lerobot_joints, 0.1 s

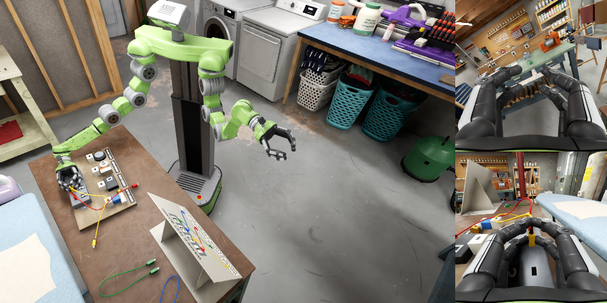R joints 31 30 29 17 119 -97 17, 702 -280 87, 64 76 -4, 76 -64 -1, 0, tips 19 -3 147, 18 6 146, -18 11 146, -18 -10 146. L joints 40 6 70 76 138 82 -134, 495 642 459, 54 83 -10, 71 -52 -48, 29, tips 18 23 147, 18 -23 146, -18 -23 146, -18 23 146. Torso joints 657. Base. Camera 1165 593 1078, -68 -18 -71, -30 95 6
{"right_j1.pos": 30.9, "right_j2.pos": 30.2, "right_j3.pos": 29.3, "right_j4.pos": 16.9, "right_j5.pos": 119.2, "right_j6.pos": -96.5, "right_j7.pos": 16.5, "right_grip.pos": 0, "right_thumb_x.pos": 18.9, "right_thumb_y.pos": -3.3, "right_thumb_z.pos": 146.7, "right_index_x.pos": 18.4, "right_index_y.pos": 5.6, "right_index_z.pos": 145.9, "right_middle_x.pos": -18.4, "right_middle_y.pos": 11.3, "right_middle_z.pos": 145.7, "right_ring_x.pos": -18.4, "right_ring_y.pos": -9.8, "right_ring_z.pos": 145.6, "left_j1.pos": 40.0, "left_j2.pos": 6.2, "left_j3.pos": 70.3, "left_j4.pos": 75.9, "left_j5.pos": 138.3, "left_j6.pos": 82.3, "left_j7.pos": -133.9, "left_grip.pos": 23, "left_thumb_x.pos": 18.4, "left_thumb_y.pos": 22.8, "left_thumb_z.pos": 146.7, "left_index_x.pos": 18.4, "left_index_y.pos": -22.6, "left_index_z.pos": 146.3, "left_middle_x.pos": -18.4, "left_middle_y.pos": -22.6, "left_middle_z.pos": 146.3, "left_ring_x.pos": -18.4, "left_ring_y.pos": 22.6, "left_ring_z.pos": 146.2, "t1.pos": 657.4, "forward.pos": 0.0, "left.pos": 0.0, "turn_left.pos": 0.0}

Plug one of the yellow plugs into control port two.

{"right_j1.pos": 30.7, "right_j2.pos": 29.4, "right_j3.pos": 30.3, "right_j4.pos": 17.2, "right_j5.pos": 118.6, "right_j6.pos": -96.3, "right_j7.pos": 17.3, "right_grip.pos": 0, "right_thumb_x.pos": 17.9, "right_thumb_y.pos": 27.6, "right_thumb_z.pos": 124.9, "right_index_x.pos": 18.4, "right_index_y.pos": -35.6, "right_index_z.pos": 113.4, "right_middle_x.pos": -18.4, "right_middle_y.pos": -30.0, "right_middle_z.pos": 115.9, "right_ring_x.pos": -18.4, "right_ring_y.pos": 31.6, "right_ring_z.pos": 116.4, "left_j1.pos": 40.0, "left_j2.pos": 6.3, "left_j3.pos": 70.4, "left_j4.pos": 75.8, "left_j5.pos": 138.3, "left_j6.pos": 82.4, "left_j7.pos": -134.0, "left_grip.pos": 23, "left_thumb_x.pos": 18.4, "left_thumb_y.pos": 23.5, "left_thumb_z.pos": 147.0, "left_index_x.pos": 18.4, "left_index_y.pos": -22.9, "left_index_z.pos": 146.3, "left_middle_x.pos": -18.4, "left_middle_y.pos": -22.9, "left_middle_z.pos": 146.3, "left_ring_x.pos": -18.4, "left_ring_y.pos": 22.9, "left_ring_z.pos": 146.3, "t1.pos": 657.1, "forward.pos": 0.0, "left.pos": -0.2, "turn_left.pos": 0.0}
